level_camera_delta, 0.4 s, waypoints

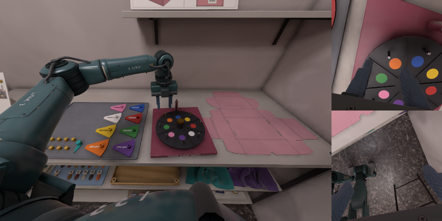R 471 248 118, 0 100 0, 96 0 -27, 110. L -7 329 428, 1 100 0, 99 -1 12, 44. Base. Head 16 40. Camera 1300, 0 64 77, 100 0 0

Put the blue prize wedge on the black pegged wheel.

R500500500 L409512573500442500500 B500500500
